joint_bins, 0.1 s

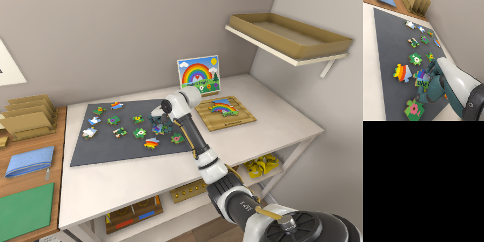R joints 31 22 100 35 -90 -14, 563 -304 46, 0 1 -100, 92 38 0, 26, tips 17 19 107, 16 75 108, 6 45 62, -10 43 56, -22 42 51. Torso joints 275. Base. Head -35 38. Camera 108 -54 579, 58 -45 -68, -58 -81 5

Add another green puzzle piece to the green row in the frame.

124 140 125 129 137 143 29 128 128 128 128 128 128 128 128 128 128 128 128 128 128 128 128 128 128 128 128 128
